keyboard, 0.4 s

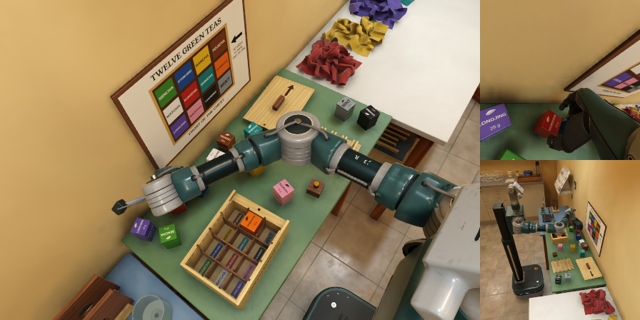R -264 798 394, 0 100 0, -31 0 95, 36, tips 15 11 125, 14 82 126, 6 44 74, -10 40 66, -21 39 60. Base. Camera 887, -8 85 53, 100 9 0

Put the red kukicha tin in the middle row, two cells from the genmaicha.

> w1 x1
